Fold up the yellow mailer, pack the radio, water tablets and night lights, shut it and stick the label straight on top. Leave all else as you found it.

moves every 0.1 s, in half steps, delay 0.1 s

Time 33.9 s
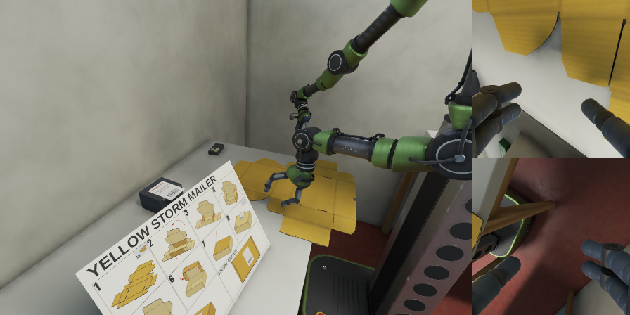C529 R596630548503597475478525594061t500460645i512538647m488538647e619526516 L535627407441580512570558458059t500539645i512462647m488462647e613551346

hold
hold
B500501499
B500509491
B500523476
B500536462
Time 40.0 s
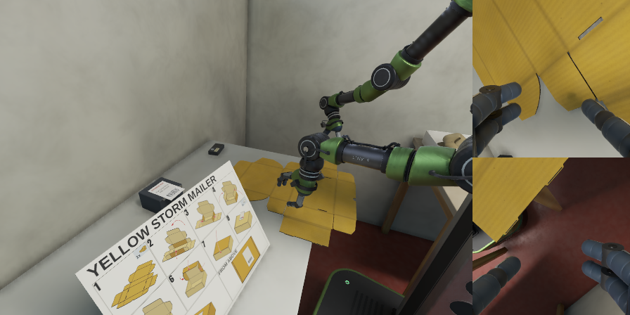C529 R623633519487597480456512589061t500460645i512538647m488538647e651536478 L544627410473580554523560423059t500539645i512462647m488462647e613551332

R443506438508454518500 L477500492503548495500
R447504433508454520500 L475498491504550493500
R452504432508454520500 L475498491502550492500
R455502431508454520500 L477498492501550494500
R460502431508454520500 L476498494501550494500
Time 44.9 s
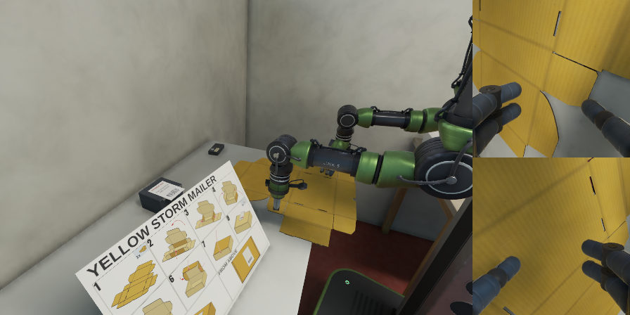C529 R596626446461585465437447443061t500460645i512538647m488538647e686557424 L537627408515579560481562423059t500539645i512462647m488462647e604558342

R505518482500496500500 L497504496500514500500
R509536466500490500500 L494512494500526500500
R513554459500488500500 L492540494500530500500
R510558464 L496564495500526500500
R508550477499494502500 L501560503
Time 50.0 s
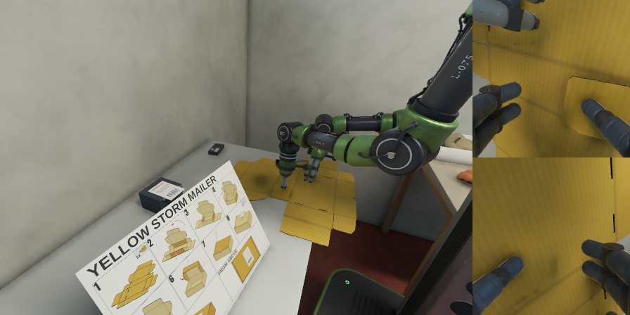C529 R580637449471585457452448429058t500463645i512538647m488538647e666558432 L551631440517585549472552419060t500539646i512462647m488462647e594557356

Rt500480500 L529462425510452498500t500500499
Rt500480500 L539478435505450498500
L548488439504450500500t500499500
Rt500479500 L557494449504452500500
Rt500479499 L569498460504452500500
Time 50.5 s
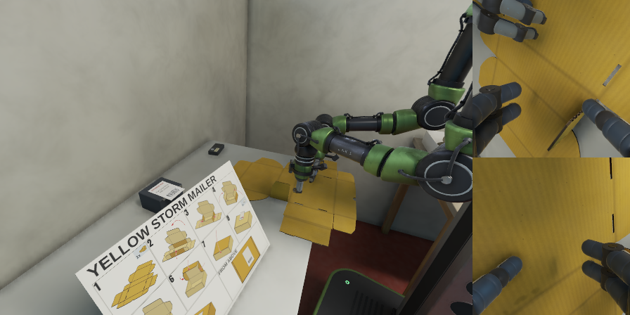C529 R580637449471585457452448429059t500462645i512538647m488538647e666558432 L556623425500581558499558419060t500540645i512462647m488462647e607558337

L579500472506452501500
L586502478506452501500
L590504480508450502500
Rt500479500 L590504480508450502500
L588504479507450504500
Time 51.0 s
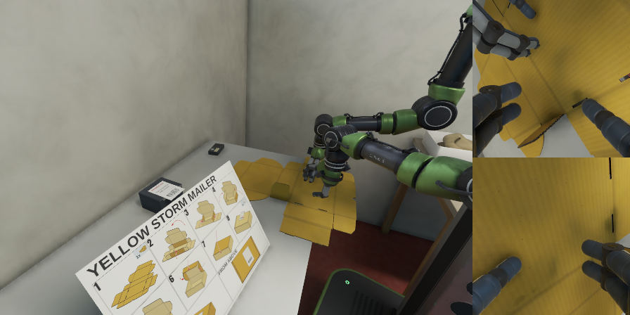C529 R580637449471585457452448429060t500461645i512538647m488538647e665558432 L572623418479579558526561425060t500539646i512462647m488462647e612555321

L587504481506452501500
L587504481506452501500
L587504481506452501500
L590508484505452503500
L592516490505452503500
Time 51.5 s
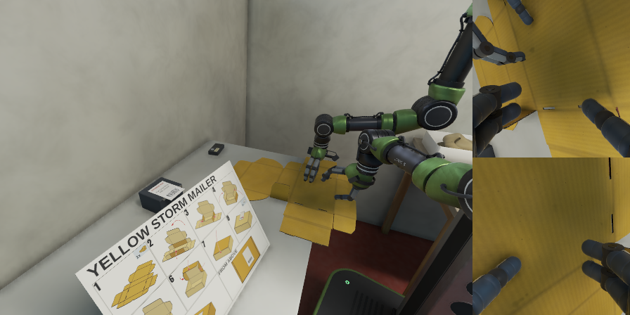C529 R580637449471585457452448429060t500461645i512538647m488538647e665558432 L589623414458575550547566441060t500539646i512462647m488462647e602553312

L593524495505450503500
L593528500504450505500
L587544503504454505500
L576568506503462504500
L546586515504472502500
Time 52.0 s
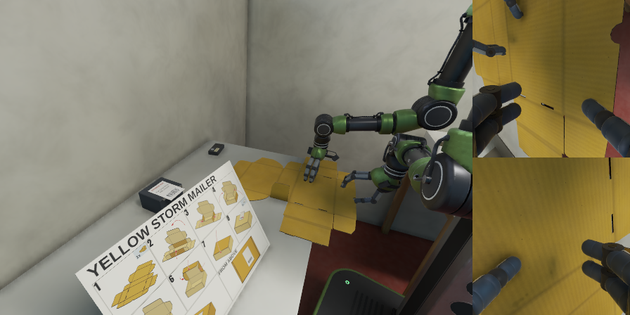C529 R580637449471585457452448429060t500461645i512538647m488538647e665558432 L607628412440572535561570463060t500539646i512462647m488462647e594556324

Rt500479500 L508592527
L476572532
L461536531
L463500523
Rt500478499 L479472514
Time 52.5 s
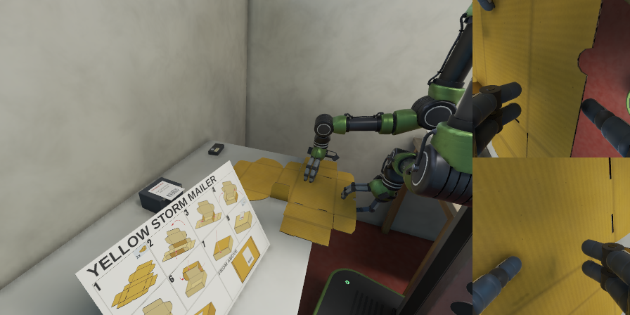C529 R580637449471585457452448429060t500461646i512538647m488538647e665558432 L609643416435570528564571472060t500539646i512462647m488462647e599558335

L490454506
L491440504
L484434509
L472432515t500496499
L460436520
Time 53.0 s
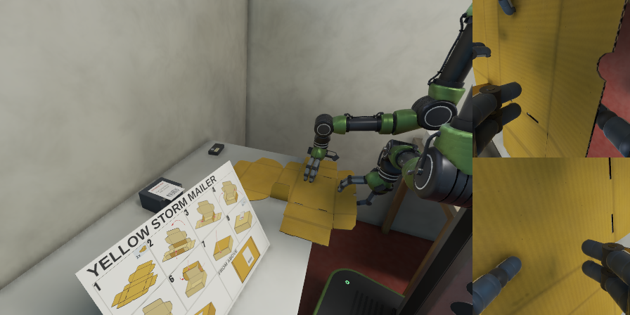C529 R580637449471585457452448429060t500461645i512538647m488538647e665558432 L606635418435571529565571472063t500543646i512462647m488462647e598558331

L451442524t500494499
L442456528496500498500t500492499
L434470531495500493500t500491499
L430486533496500491500t500490499
L433498532t500489499
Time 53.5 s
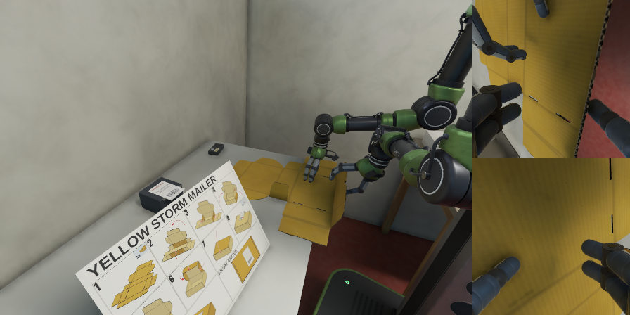C529 R579637449470585457452448429061t500460645i512538647m488538647e665558432 L596624422437572528566569471064t500544645i512462647m488462647e600557330

Rt500481500 L439510529
L447518526t500489500
Rt500482500 L476518507
L518508478501500503500
Rt500483500 L553500447
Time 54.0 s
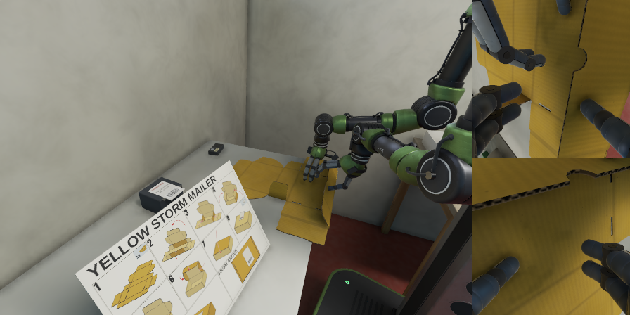C529 R579637449470586458453448429062t500459646i512538647m488538647e665558432 L585625427439575527568567470057t500537645i512462647m488462647e603558333

L568498423502504505500t500498500
L559502407502508505500t500501500
Rt500483500 L536508394502514505500t500502500
L506516390501518503500t500503500
L477520395501520503500t500505501
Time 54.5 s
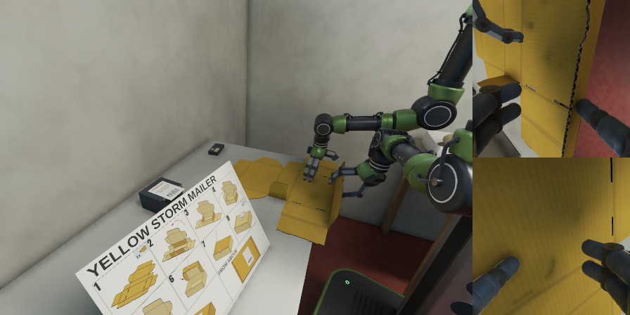C529 R579637450470586458453448429062t500460646i512538647m488538647e665558432 L595625413438572530565569468053t500533645i512462647m488462647e597556320

Rt500484500 L456520400501522503500t500505501
L446520406503522504500t500504500
L441510428501526503500
Rt500485500 L437494464500532500500
L439480504497540496500
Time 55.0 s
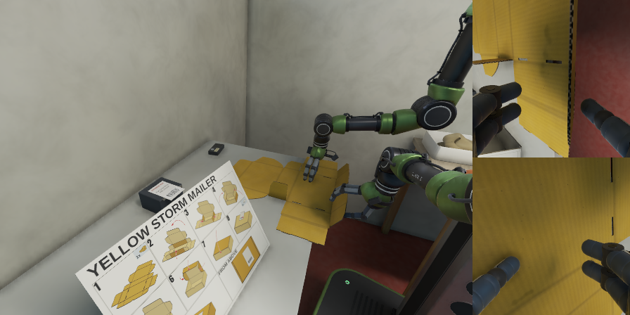C529 R579637450471586458452449429062t500459646i512538647m488538647e665558432 L588629393442571540558570459059t500539646i512462647m488462647e595547299

L446474530496544495500
Rt500486500 L455476542493546496500
L464480547493546496500
L475484548493546496500
Rt500486500 L481486549493548496500t500498500
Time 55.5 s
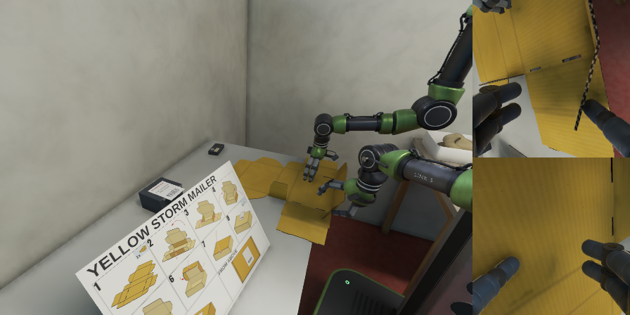C529 R579637450470586458453449429062t500460646i512538647m488538647e665558432 L578625397458574553546567442061t500541645i512462647m488462647e615547299

L493488548493548496500
Rt500487500 L507488547493546496500t500497500
L519490544494546499500
L526490541494546499500
L531492539492546498500
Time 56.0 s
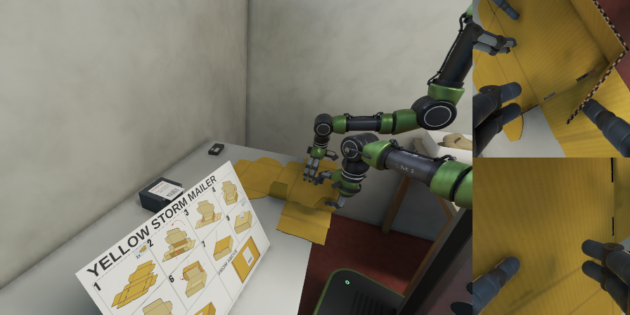C529 R579637450471586458453449429061t500460645i512538647m488538647e665558432 L577623407479577560526563427060t500540645i512462647m488462647e617551309

L537494538490546497500
L542498536489546499500
Rt500487501 L545502535488546501500
L547506532488546501500
L549510531488546501500
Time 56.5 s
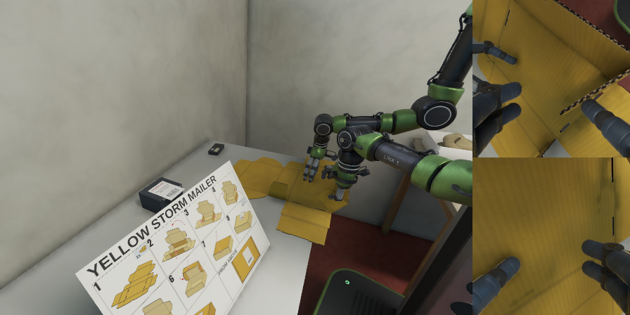C529 R579637450471586458453449429061t500460645i512538647m488538647e665558432 L585622414499581558500558419059t500539645i512462647m488462647e612554315

Rt500487501 L553516528488546501500
L559524525488546501500
L560528519490540502500
Rt500488501 L556530509493532501500
L541524504497522501500
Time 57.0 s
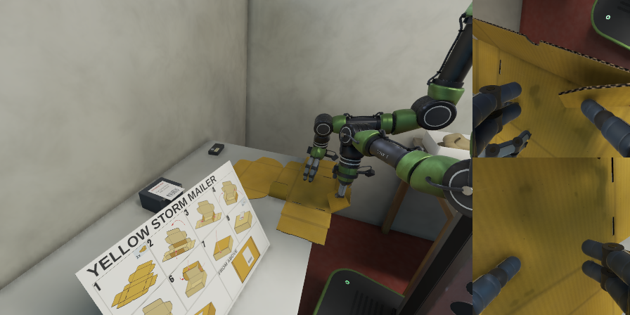C529 R579637450471586458452449429061t500461646i512538647m488538647e665558432 L596626420515586549474551418059t500539645i512462647m488462647e606556323

L525516500
Rt500487500
hold
Lt500500501
Lt500501501
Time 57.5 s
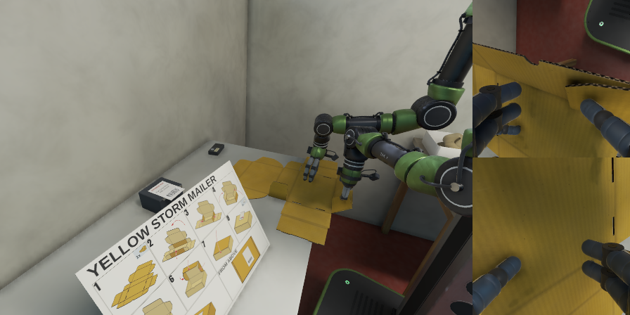C529 R579637450471586458452449429061t500461646i512538647m488538647e665558432 L602629420520587546466550421058t500538645i512462647m488462647e605557324

hold
Lt500501500
R512492502495506502500 L491482500
R523454517495516502500 L478452499503496499500
R542422536494528503500 L459428505505494498500
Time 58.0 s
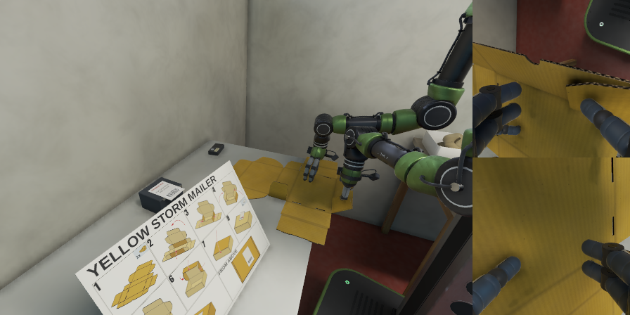C529 R579637450470586458452448429061t500460646i512538647m488538647e666558432 L602628420520587546466550420059t500538646i512462647m488462647e605557324

R556404552494538506500t500501500 L446420517505490498500t500501500
R572408561494546506500t500509500 L435430533505488498500
R579414565494548506500t500511500 L425448551503486499500
R581426561494550506500 L428476572502486501500
R582440550494550506500 L436508595500488500500
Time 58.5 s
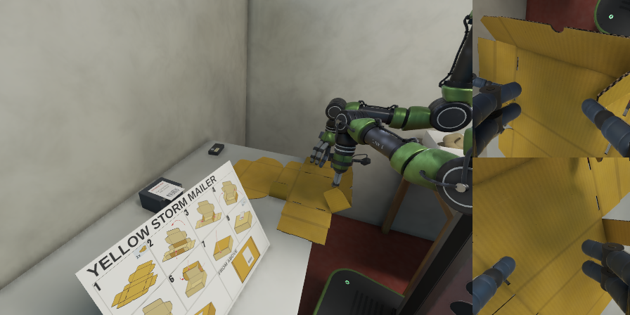C529 R590621460458583464438444445065t500457646i512538647m488538647e676558426 L590615424518585550472553420060t500539646i512462647m488462647e607557327

R586462534495550509500 L451536610500492500500
R590484514495550509500 L461558613500494500500
R592500497499550506500 L472582591
R592508488506548501500 L483606557501496503500
R587510485513546493500 L493606526
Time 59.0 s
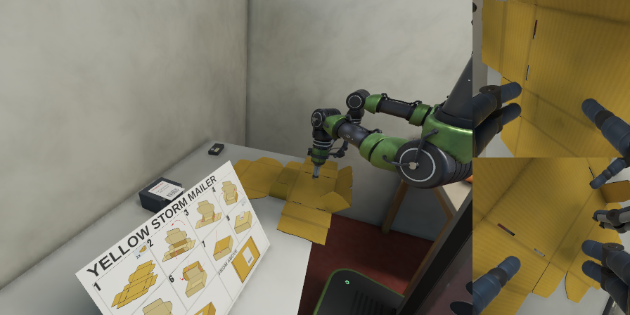C529 R607613467443579478426439471061t500460646i512538647m488538647e687555413 L579622445515585551477553419060t500539646i512462647m488462647e601558349

R581512484519544485500 L497584505
R576512484519542481500 L498554499
R574516485518542480500 L499534497
R567528488512542482500 L501520498
R558548493510544485500 Lt500501500
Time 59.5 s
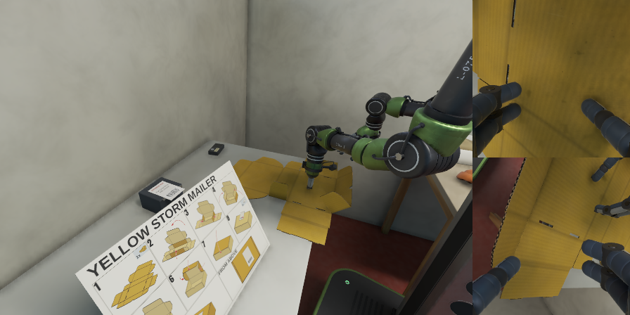C529 R624616465447585505415448490061t500460646i512538647m488538647e700549402 L578637448514585551477553418058t500538646i512462647m488462647e599557355

R538568500510542494500 Lt500503500
R514582508511538508500 L504510502501500498500t500505501
R487580516504532518500 Lt500506501
R465568522490530519500 Lt500507501
R449534527477518513500 Lt500507501
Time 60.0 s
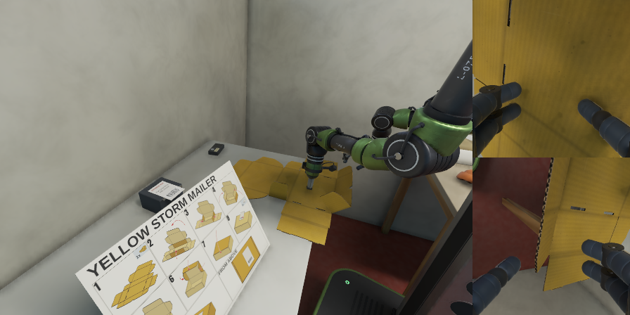C529 R630629466452584525415449511061t500460646i512538647m488538647e704547401 L578638448514585550477552418056t500535645i512462647m488462647e599557356

R437494532474496506500 Lt500508502
R433466528478474499500
R434454517486460497500 Lt500509502
R438458501493454496500
R448466488497452496500 Lt500510501
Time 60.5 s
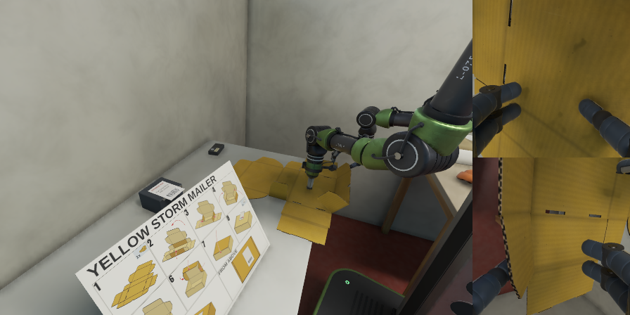C529 R619629471448585511416447515062t500460646i512538647m488538647e692553408 L578638448514585550477552418057t500536645i512462647m488462647e599557356

R455472478498450499500t500502499
R462476473499450502500t500503499 Lt500511501
R469482470499450502500
R475486466500450504500t500503500 Lt500511501
R479488464498450504500t500503500
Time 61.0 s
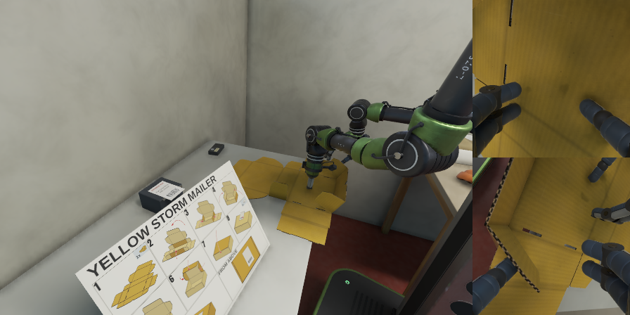C529 R610624467449585492416448487062t500460645i512538647m488538647e689555415 L578638448514586550477552418058t500537645i512462647m488462647e599557356

R483490464497450505500 Lt500512501
R487492461497452505500t500503500
R490496459497452505500t500503500 Lt500512501
R492500455498452504500
R493502453499450502500 Lt500513501
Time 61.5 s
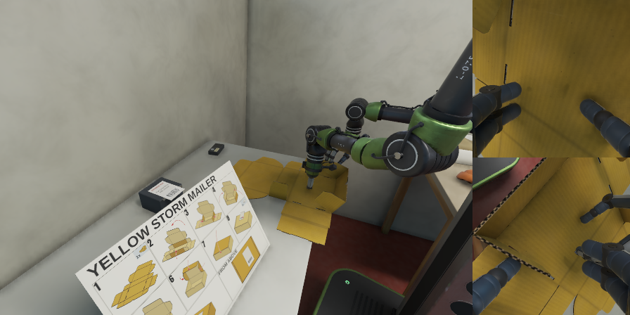C529 R606622459452584473427445460060t500461645i512538647m488538647e689555416 L578638449514585550477552418058t500538645i512462647m488462647e599557356

R496506452501450498500
R499510447504450497500
R505518444506452494500 Lt500513501
R515526438508452493500 Lt500514501
R522530442507458495500
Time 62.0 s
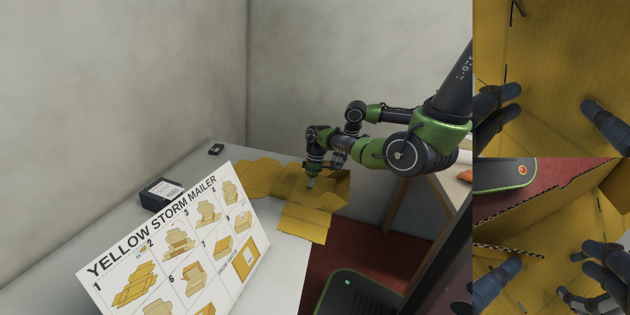C529 R606623448465585460445447436059t500462645i512538647m488538647e691555419 L578637449514585550477552418058t500538645i512462647m488462647e599557356

R526530451504466497500
R521524466501478498500t500499500 Lt500514501
R515514481500488500500
Lt500514501
Rt500499500
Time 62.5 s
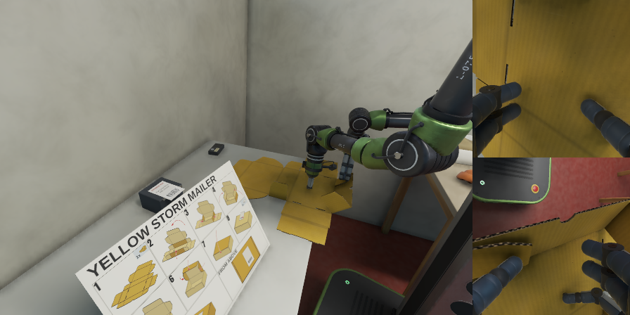C529 R610629439476587456459450423059t500462645i512538647m488538647e695555421 L578637449514585550477552418059t500538645i512462647m488462647e599557356

Lt500514501
hold
Rt500499500
Lt500515501
R497502501
hold
Lt500515500
hold
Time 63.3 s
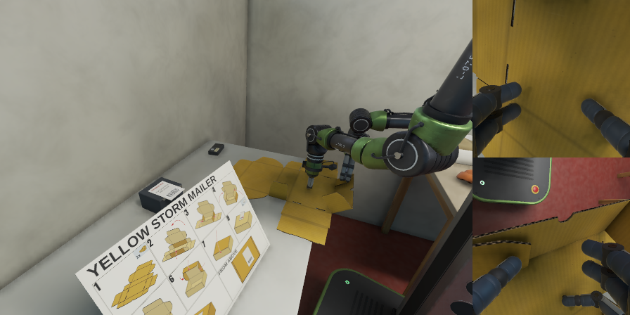C529 R611629439476587456460450423060t500461645i512538647m488538647e696554421 L578637449514585550477552418059t500539646i512462647m488462647e599557356

hold
R498488517497514501500t500498501
R498474533495528504500
R500464547493538505500
R501464553493542505500
R503468554494542503500
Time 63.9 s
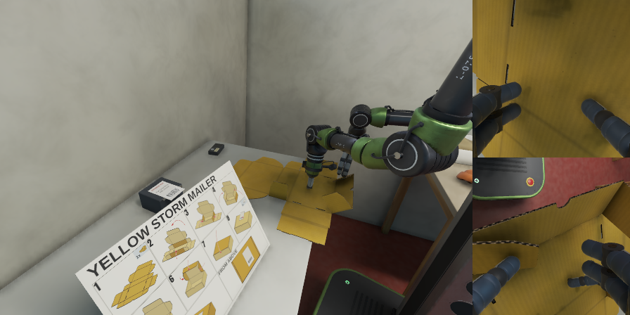C529 R610625444468585457450447431062t500460646i512538647m488538647e695554418 L578637449514585550477552418059t500539646i512462647m488462647e599557356

R504474556495544504500t500501499
R509484559495544504500
R512492563496544503500
R514496564499544502500
R514500564501544503500
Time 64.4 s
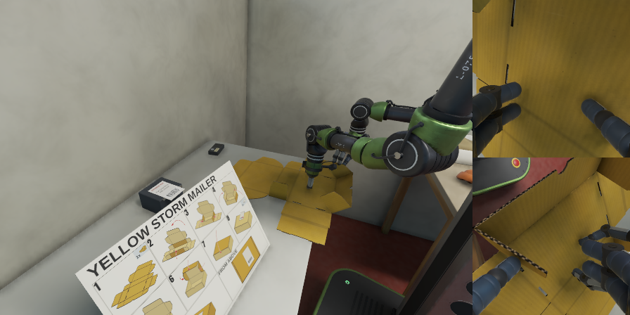C529 R612621456454582466434443451061t500461645i512538647m488538647e692554413 L578637449514585550477552418059t500539646i512462647m488462647e599557356

R519510558508544502500
R522520552516542500500 Lt500515500
R524528544522542498500
R525530543524542497500 Lt500514499
R525532543527542496500
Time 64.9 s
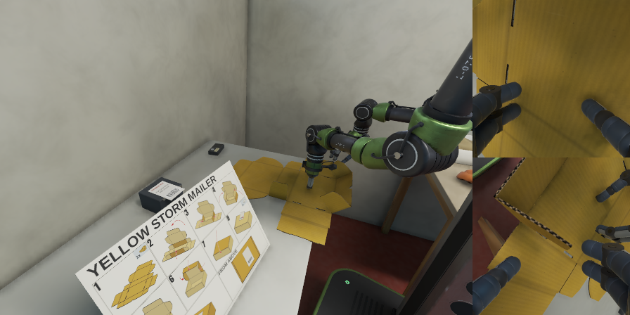C529 R615624468446584488422446469061t500461645i512538647m488538647e691554409 L578637449514585550477552418060t500539646i512462647m488462647e599557356

R525532543527542496500
R525532543527542496500
R523532542526542498500
R524536540525540500500 Lt500514501
R521544536525540504500
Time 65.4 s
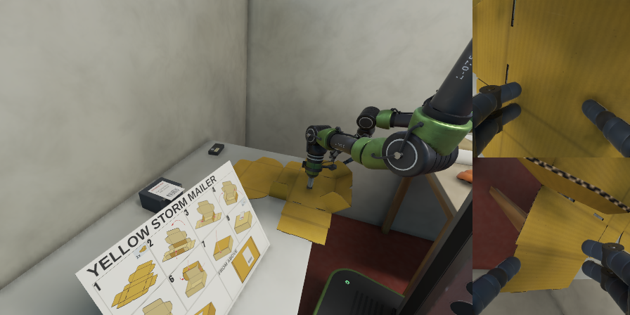C529 R620631478449584519414451484061t500461645i512538647m488538647e694553408 L578637449514585550477552418060t500539645i512462647m488462647e599557356

R517562527520536513500
R508574518516528522500
R493566512508506515500 Lt500514501
R478550511500482504500
R467534512497466494500
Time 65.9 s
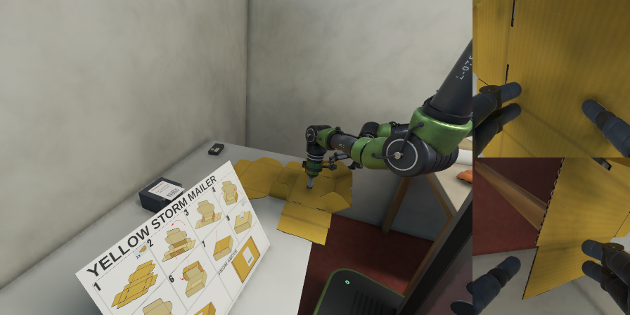C529 R622643483447576537417445494061t500461645i512538647m488538647e694553408 L578637449514585550477552418060t500539645i512462647m488462647e599557356

R462524512493460487500
R472496510493458483500
R485466508492458480500
R496444503491458484500 Lt500514502
R497436501486458488500
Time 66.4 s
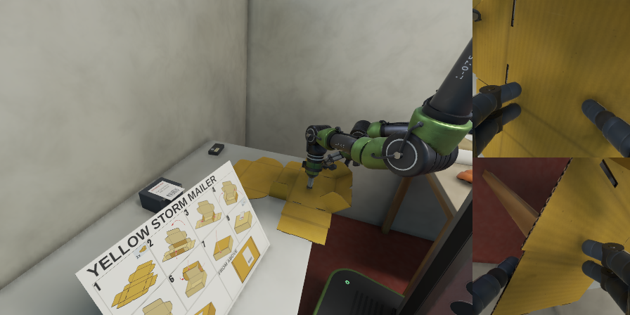C529 R617643485447583519417452472061t500460645i512538647m488538647e687555413 L578637449514585550477552418060t500539645i512462647m488462647e599557356

R498438499482458491500
R496440498481458492500
R496442495480456494500t500502501 Lt500514500
R493442492480456494500
R491442486482456495500
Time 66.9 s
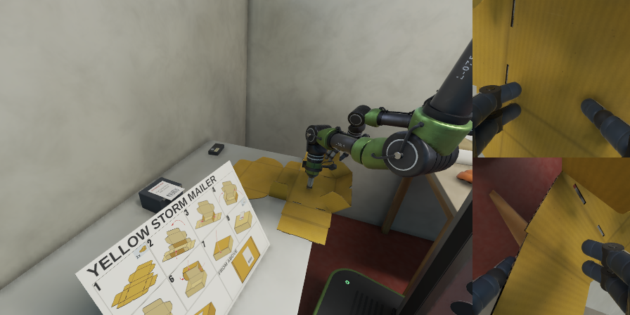C529 R617632483450587493424453454062t500459646i512538647m488538647e684556413 L578637449513585550477552418059t500539646i512462647m488462647e599557356

R490442481485456494500
R489442478484456496500
R487440477484456496500t500502499 Lt500515500
R484442471483456498500
R480442465482456500500
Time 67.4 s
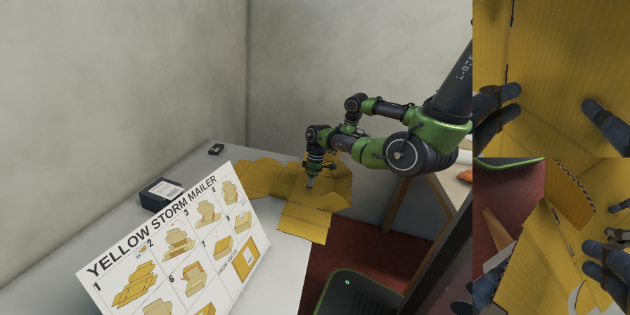C529 R615620479459586469439449439061t500461646i512538647m488538647e680557417 L578637449514585550477552418059t500539646i512462647m488462647e599557356

R476442460483456502500
R473444454483456502500
R460448435488460501500 Lt500515500
R445456416496466500500 Lt500515499
R436472403500476500500
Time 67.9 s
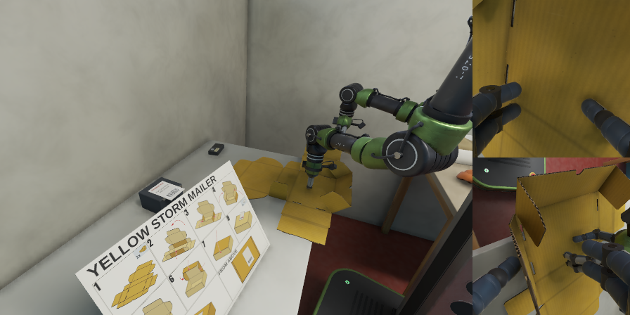C529 R610609469471582450459442429060t500461645i512538647m488538647e678558422 L578637449514585550477552418060t500539646i512462647m488462647e599557356

R436486412
R453494477497496501500
R471498550495500502500 Lt500514500
R483504591
R488512595496500503500
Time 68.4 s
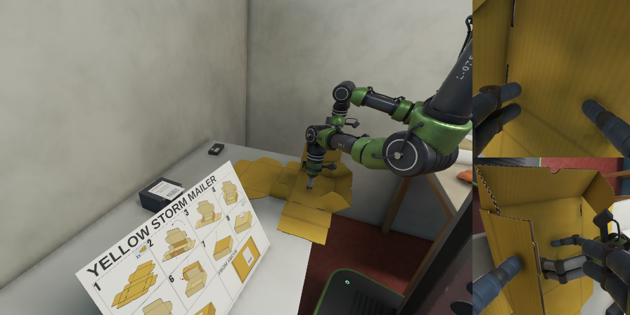C529 R600606463475581448465442427060t500462645i512538647m488538647e677558425 L578637449514585551477552418060t500539645i512462647m488462647e599557356

R491516586496500503500 Lt500514501
R489518580t500500501
R477528590497500501500
R464540601497500501500
R446546605
